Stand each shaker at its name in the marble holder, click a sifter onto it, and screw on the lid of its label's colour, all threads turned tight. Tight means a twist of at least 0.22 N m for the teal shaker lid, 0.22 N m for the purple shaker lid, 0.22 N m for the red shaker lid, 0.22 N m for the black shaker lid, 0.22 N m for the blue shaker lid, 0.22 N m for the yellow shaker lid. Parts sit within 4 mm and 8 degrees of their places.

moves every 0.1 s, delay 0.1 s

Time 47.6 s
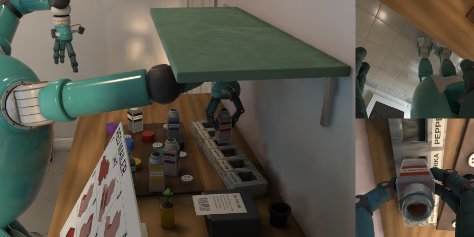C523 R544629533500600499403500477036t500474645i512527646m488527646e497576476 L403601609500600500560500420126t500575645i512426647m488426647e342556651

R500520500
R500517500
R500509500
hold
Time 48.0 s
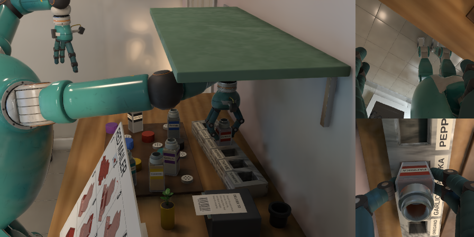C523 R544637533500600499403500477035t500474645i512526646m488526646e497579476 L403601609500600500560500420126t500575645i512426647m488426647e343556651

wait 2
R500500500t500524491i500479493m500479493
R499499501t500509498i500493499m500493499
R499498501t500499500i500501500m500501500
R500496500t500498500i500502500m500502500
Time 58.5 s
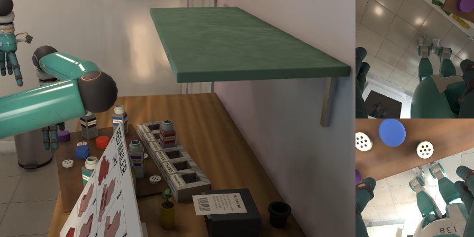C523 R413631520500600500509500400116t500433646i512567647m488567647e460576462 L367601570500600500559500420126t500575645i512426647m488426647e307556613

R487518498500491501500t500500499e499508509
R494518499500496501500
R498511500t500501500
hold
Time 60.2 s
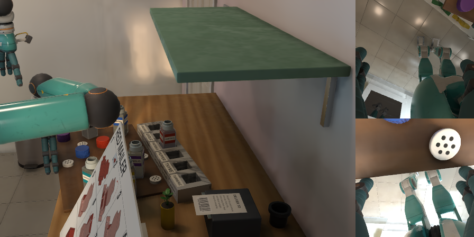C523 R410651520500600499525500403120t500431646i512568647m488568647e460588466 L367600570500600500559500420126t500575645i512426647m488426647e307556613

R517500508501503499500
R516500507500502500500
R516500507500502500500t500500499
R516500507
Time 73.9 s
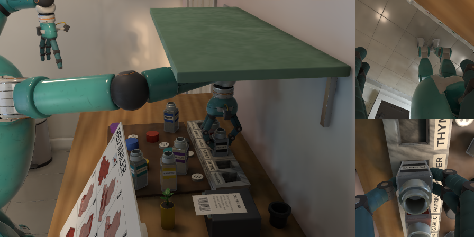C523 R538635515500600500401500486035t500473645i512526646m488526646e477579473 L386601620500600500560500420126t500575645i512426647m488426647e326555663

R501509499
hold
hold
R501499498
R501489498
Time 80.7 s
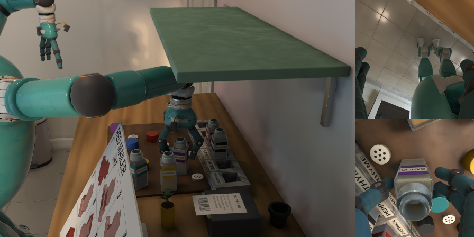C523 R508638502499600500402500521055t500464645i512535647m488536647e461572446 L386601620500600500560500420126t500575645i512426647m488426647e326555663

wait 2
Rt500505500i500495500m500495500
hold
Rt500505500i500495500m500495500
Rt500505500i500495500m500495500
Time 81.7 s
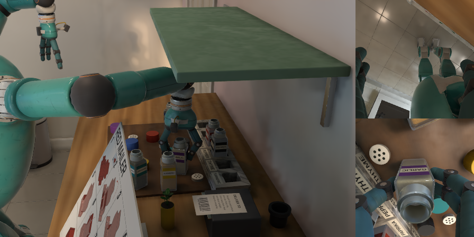C523 R508639502500600500402500521040t500471646i512528647m488527647e461572446 L386601620500600500560500420126t500575645i512426647m488426647e326555663

Rt500520494i500485496m500486496
Rt500532487i500477492m500478492
R500494500t500534484i500474490m500475490
R500483501500500499500t500534484i500473490m500473490
R497477506499498498500t500533485
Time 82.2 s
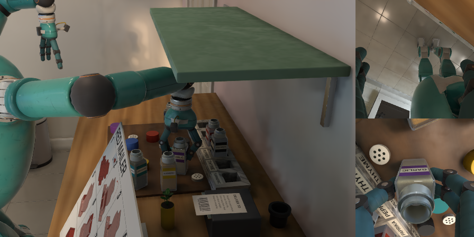C523 R508638502500600500402500521036t500474645i512527646m488526646e461572446 L386601620500600500560500420126t500575645i512426647m488426647e326555663

R493480514497496496500
R490485527495494494500e509497513
R487488539494491492500
R488490543495490493500
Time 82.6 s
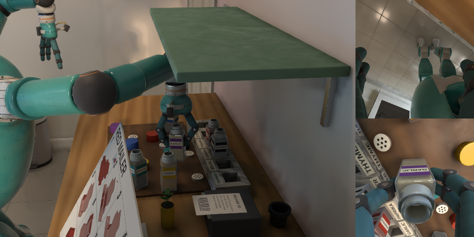C523 R506629509506600496401506516036t500474645i512526646m488526646e463571449 L386601620500600500560500420126t500575645i512426647m488426647e326555663

R493495538497492495500
R497498526499495498500
R499499511
R500499502500499500500
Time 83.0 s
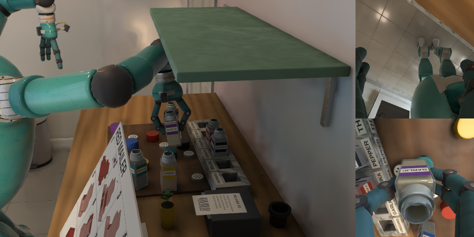C523 R503627525514599492401514503036t500474645i512526646m488526646e470572459 L386601620500600500560500420126t500575645i512426647m488426647e326556663

hold
hold
B504499500
B514498500
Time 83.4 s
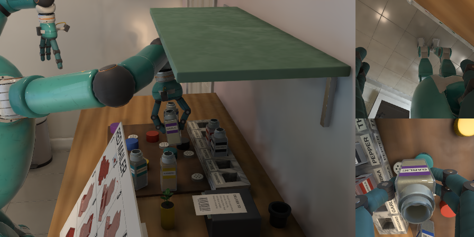C523 R503627525514599492401514502036t500474645i512526646m488526646e470572460 L386601620500600500560500420126t500575645i512426647m488426647e326556663

B524497500
B526497500
B517498500
hold
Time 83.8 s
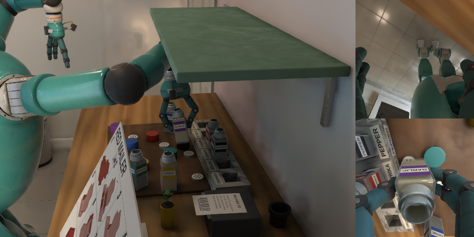C523 R510627530514599492401514502036t500474645i512526646m488526646e477572464 L394601624500600500560500420126t500575645i512426647m488426647e333556667

hold
hold
hold
hold
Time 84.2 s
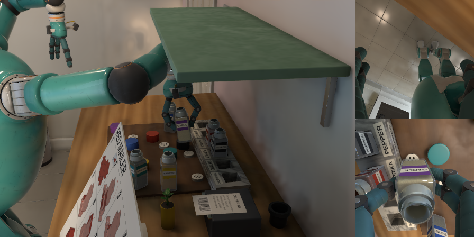C523 R511626530514599492401515503036t500474645i512526646m488526646e478572464 L394600624500600500560500420126t500575645i512426647m488426647e334556668

hold
hold
hold
R500500500
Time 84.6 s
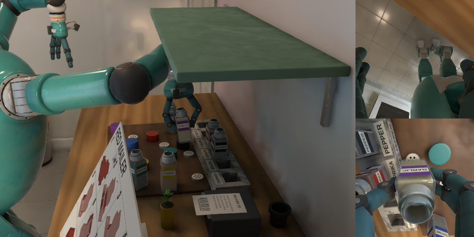C523 R511627530514599492401514502036t500474645i512526646m488526646e478572464 L394601625500600500560500420126t500575645i512426647m488426647e334556668

R501500501
R503500509501498501500
R507501522502496502500
R515501533502494503500
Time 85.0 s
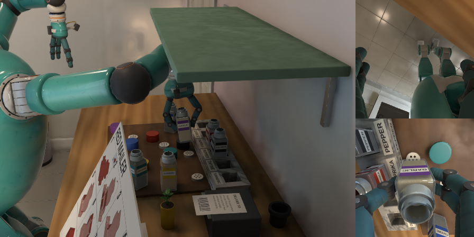C523 R512627531514599493401514501036t500474645i512526646m488526646e479572466 L394601625500600500560500420126t500575645i512426647m488426647e334556668

R523500538503493504500
R529500533503493505500
R534500524503493506500
R534501514502494506500
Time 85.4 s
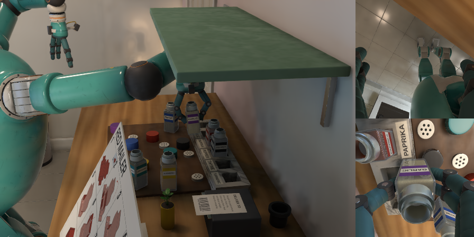C523 R521627546508600497401507492036t500474645i512526646m488526646e486575480 L395601625500600500560500420126t500575645i512426647m488426647e334556668

R531502507501496505500
R520502503501498503500
R508500501
hold
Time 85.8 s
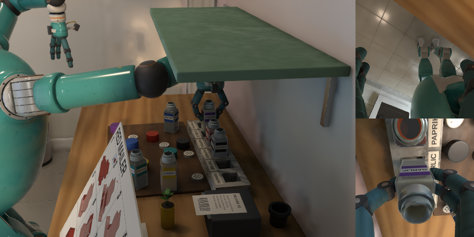C523 R533628550499600500401499486036t500474645i512526646m488526646e488578492 L395601625500600500560500420126t500575645i512426647m488426647e334556668

R500499499500500499500
hold
R500504500
R500510501500501499500
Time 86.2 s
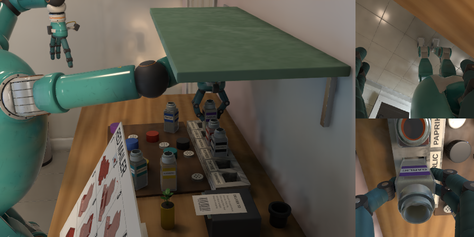C523 R533628550500600500401500486036t500474645i512526646m488526646e488578492 L394601625500600500560500420126t500575645i512426647m488426647e334556668

R500516501
R500518500
R500518500
R501515500
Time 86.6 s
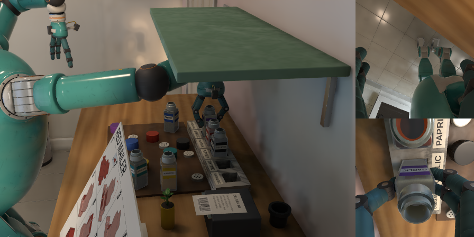C523 R533634550501600500401501486036t500474645i512526646m488526646e489580491 L394601625500600500560500420126t500575645i512426647m488426647e334556668

R501509500
hold
hold
hold
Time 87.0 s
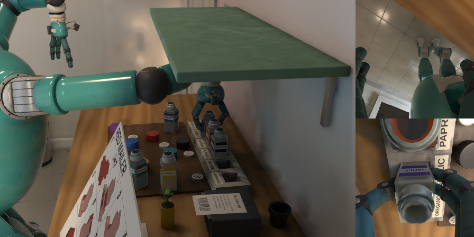C523 R533638550500600500401500486035t500474645i512526646m488526646e489582491 L394601625500600500560500420126t500575645i512426647m488426647e334556668

Rt500522492i500481495m500482495
Rt500505499i500495499m500495499
R501500499t500499500i500501500m500501500
R501499499t500498500i500502500m500502500
Rt500497500i500503500m500503500
R500497500t500495500i500505500m500505500
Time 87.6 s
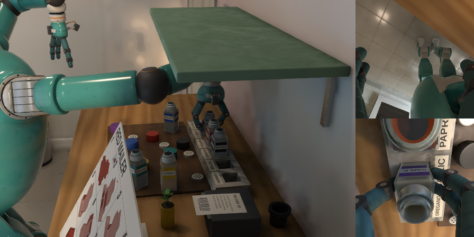C523 R534638550500600500401500486040t500471645i512528647m488528647e489582491 L394601625500600500560500420126t500575645i512426647m488426647e334556668

R499488500t500492500i500508500m500508500
R499479501i500506500m500506500e498488501
R499478502
R499483503500499500500
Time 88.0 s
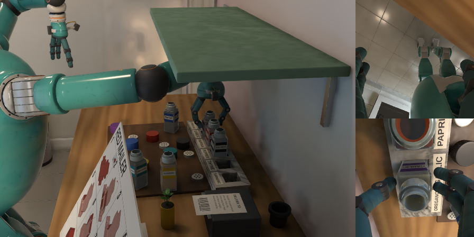C523 R534633550501600500401501487054t500464645i512535647m488535647e489579491 L395601625500600500560500420126t500575645i512426647m488426647e334556668

R499490508
R498494512
R496497517
R493499519
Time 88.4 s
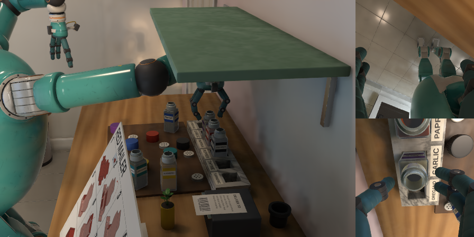C523 R533628553501600500401501486056t500463645i512536647m488536647e488577494 L395601625500600500560500420126t500575645i512426647m488426647e334556668

R488500515500501501500
R481501510
R468501504500503501500
R457500500500505501500
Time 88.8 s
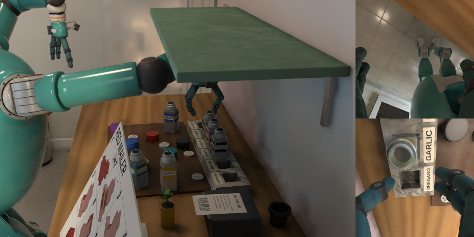C523 R528627560500600500401500486056t500463645i512536647m488536647e489577497 L395601625500600500560500420126t500575645i512426647m488426647e334556668

R451499500500508502500
R450499503500511502500
R459499508500514501500
R470499513499516500500
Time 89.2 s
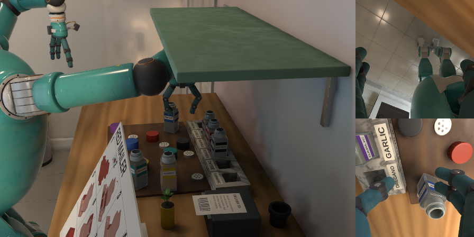C523 R507627561499600501400499498056t500463645i512536647m488536647e488576490 L394601625500600500560500420126t500575645i512426647m488426647e334556668

R483500518499518500500
R493501521499519500500
R502501523499518499500
R506501521499517498500
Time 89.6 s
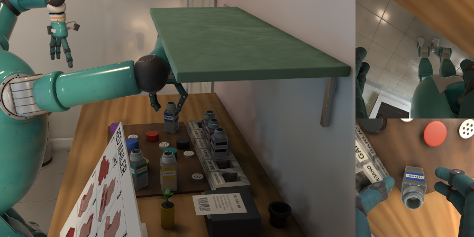C523 R499627568499600500403499524056t500463645i512536647m488536647e488575495 L394601625500600500560500420126t500575645i512426647m488426647e334556668

R504500513500510499500
hold
hold
R500500499500500500500
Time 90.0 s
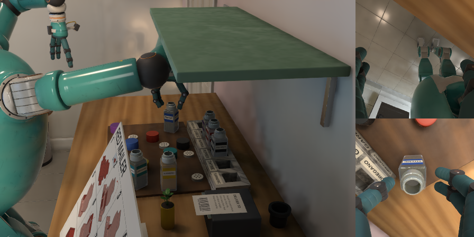C523 R500627574500600500408501539056t500463645i512536647m488536647e488575501 L394601625500600500560500420126t500575645i512426647m488426647e334556668

R501503500
R503513501e500501499
R504522502500501500500e501506501
R503525501
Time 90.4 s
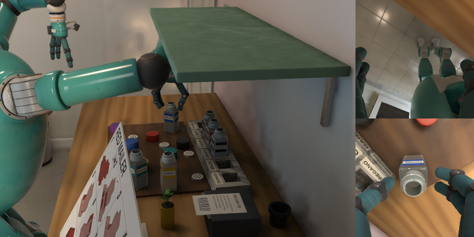C523 R501630574500600500408501539056t500463645i512536647m488536647e489576501 L394601625500600500560500420126t500575645i512426647m488426647e334556668

R501524500
R500514500
R499504500
hold
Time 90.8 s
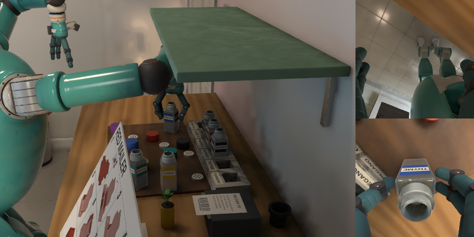C523 R502639574500600499408501540056t500463645i512536647m488536647e489579502 L395601625500600500560500420126t500575645i512426647m488426647e334555668

R500500500
Rt500504500i500496500m500496500
Rt500505500i500495500m500495500
Ri500495500m500495500
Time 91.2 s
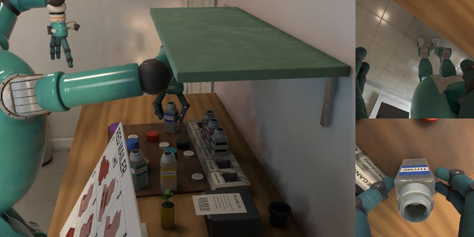C523 R501639575500600500408501540053t500464645i512535647m488535647e489579502 L394601625500600500560500420126t500575645i512426647m488426647e334555667

Rt500505500i500495500m500495500
Rt500505500i500495500m500495500
Ri500495500m500495500
Rt500505500i500495500m500495500
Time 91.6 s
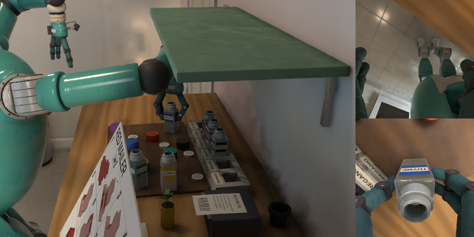C523 R501639575500600500408501540041t500470645i512529647m488529647e489579502 L394601625500600500560500420126t500575645i512426647m488426647e334555668

Rt500500501i500499500m500499500
Rt500512497i500491498m500491498
Rt500525491i500481494m500481494
R500499500t500534484i500474490m500474490
R500491499
R500482499t500533485i500473490m500473490
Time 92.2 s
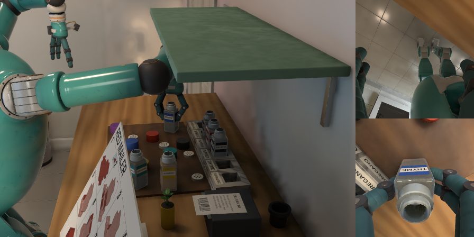C523 R501639574500600499408501540036t500474645i512526646m488526646e489579502 L395601625500600500560500420126t500575645i512426647m488426647e334555668

R501481496501499501500
R502485491
R504487479501498503500
R506488468502496504500
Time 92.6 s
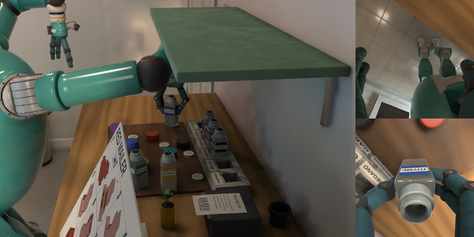C523 R502631571499600500408499539036t500474645i512526646m488526646e489577499 L394601625500600500560500420126t500575645i512426647m488426647e334555667

R508492457502495505500
R509495451502495506500
R510496449503495506500
R510498449502494506500
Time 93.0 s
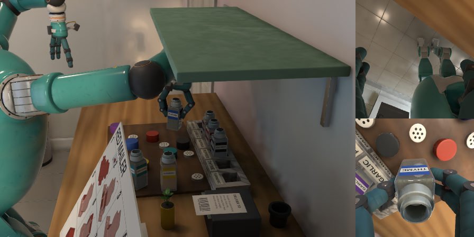C523 R505628552491600504406490532036t500474645i512526646m488526646e486576483 L394601625500600500560500420126t500575645i512426647m488426647e334555667

R510499449501493505500
R511501450501493504500
R512501450501493503500
R514501450500493502500
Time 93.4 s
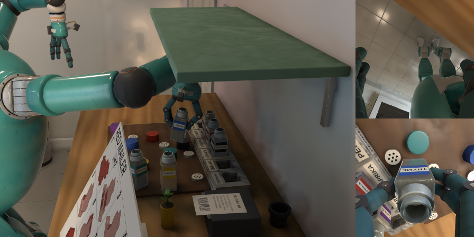C523 R510628530484599505404483522035t500474645i512526646m488526646e480575466 L394601625500600500560500420126t500575645i512426647m488426647e334555668

R518500453500492500500
R523500456500490498500
R529499463499489496500
R534499470499488495500
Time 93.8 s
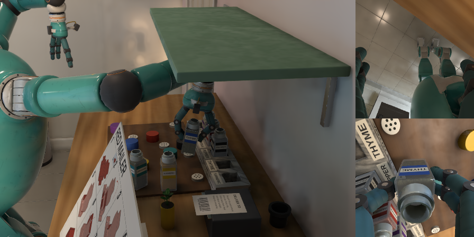C523 R518628509484599502402484509035t500474645i512526646m488526646e474574457 L394601625500600500560500420126t500575645i512426647m488426647e334555667

R540499477500487493500e504499507
R543500483500487491500
R537499490500489491500
R527500495500492493500
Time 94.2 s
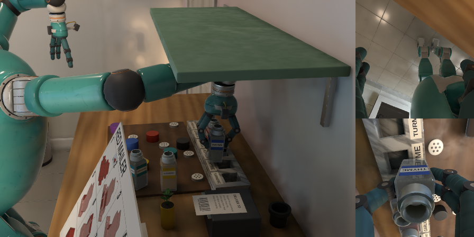C523 R536628499494600500401494491035t500474645i512526646m488526646e476574459 L394601625500600500560500420126t500575645i512426647m488426647e334556668

R515500498500496496500
hold
R500499500500500499500
R500499500
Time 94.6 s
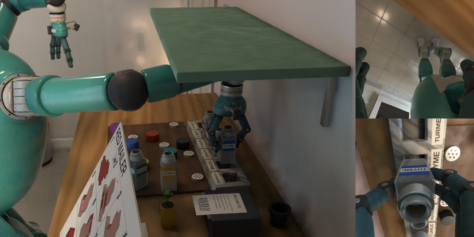C523 R541628498499600500401499485035t500474645i512526646m488526646e478575461 L395601625500600500560500420126t500575645i512426647m488426647e334556668

R500501500
R499507500
R499513499500501499500
R499518498
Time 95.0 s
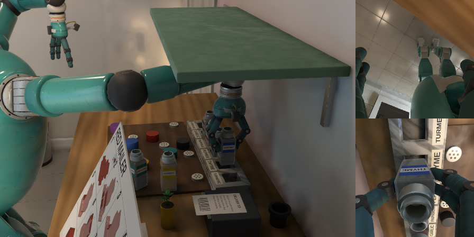C523 R541630498500600500401500485035t500474645i512526646m488526646e477575461 L395601625500600500560500420126t500575645i512426647m488426647e334556668

R499520499
R500519501501500500500
R500515501
R500508500
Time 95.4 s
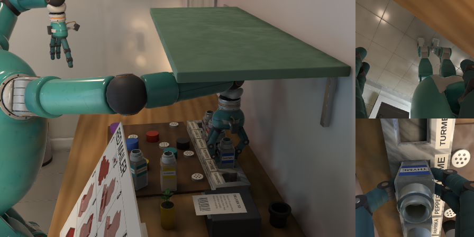C523 R541638498500600500401500486035t500474645i512526646m488526646e477577460 L395601625500600500560500420126t500575645i512426647m488426647e334556668

hold
hold
R500502500500500500500t500525490i500479493m500479493
R499499500t500509498i500493499m500493499
R499498501t500499500i500501500m500501500
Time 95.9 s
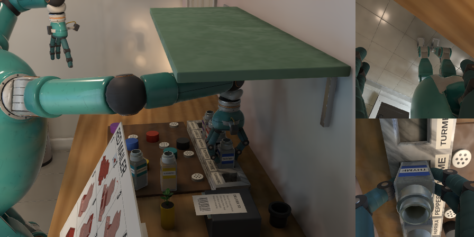C523 R541638498501600500401501486036t500474645i512526646m488526646e477577459 L394601625500600500560500420126t500575645i512426647m488426647e334556668

R500498501t500498500i500502500m500502500
R500498500t500497500i500503500m500503500
R500496500t500497500i500504500m500504500
R500490500t500493500i500507500m500507500
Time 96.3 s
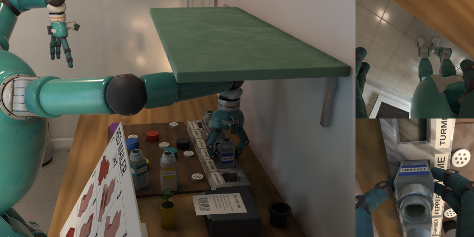C523 R541637498501600500401501486042t500470645i512529647m488529647e477577459 L394601625500600500560500420126t500575645i512426647m488426647e334556668

R500484499
R501486496
R501491493
R502496486
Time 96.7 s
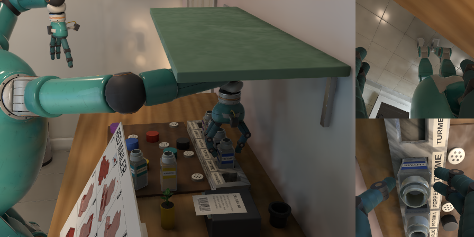C523 R541632497501600501401501486054t500464645i512535647m488535647e476575459 L394601625500600500560500420126t500575645i512426647m488426647e334556668

R502498480500499500500
R499500478500497500500
R495502479500494499500
R485505477500485498500
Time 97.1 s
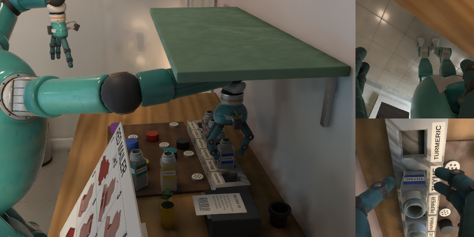C523 R541631490501600501401501484055t500464645i512536647m488535647e474575456 L395601625500600500560500420126t500575645i512426647m488426647e334556668

R474507475500476498500
R468506478501469498500
R466503484501465498500
R466500492501463498500
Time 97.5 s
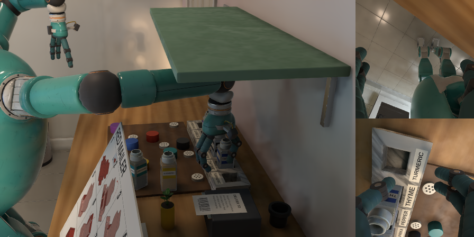C523 R532633480504600501412504453055t500464645i512536647m488536647e464570445 L394601625500600500560500420126t500575645i512426647m488426647e334556668

R467497499501462499500
R468495504500462500500e479495487
R468493506500462501500
R467493507499462501500
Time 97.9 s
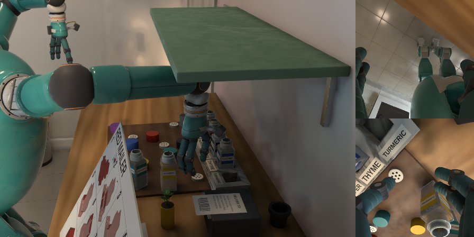C523 R517632479504600503451505413055t500464645i512536647m488536647e452565438 L394601625500600500560500420126t500575645i512426647m488426647e334556668

R467495506498464501500
R472496505498471502500
R480497503498479502500
R490499501499489501500
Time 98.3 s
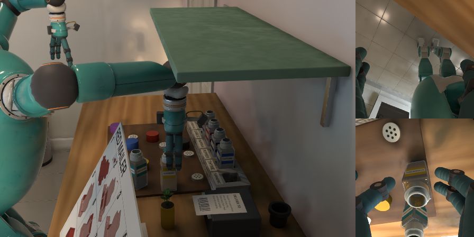C523 R503629482501600502501502400055t500464645i512536647m488536647e445563435 L394601625500600500560500420126t500575645i512426647m488426647e334556668

hold
R500500500500500500500
hold
R500500500500499500500
R500502499500497500500
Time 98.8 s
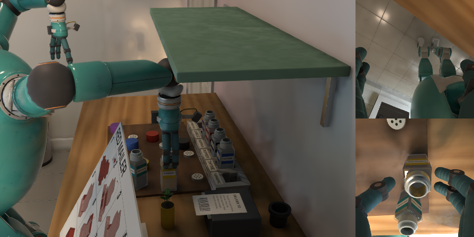C523 R501629482500600500511500401055t500464645i512536647m488536647e444563434 L394601625500600500560500420126t500575645i512426647m488426647e334556668

R499505498500494500500
R499513498499493500500
R499520498499495500500e502504499
R499520499500497500500
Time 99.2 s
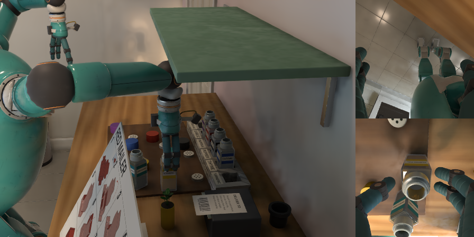C523 R500632481500600500518500402055t500464645i512536647m488536647e444563434 L394601625500600500560500420126t500575645i512426647m488426647e334556668

R500516500
R500509500
hold
hold
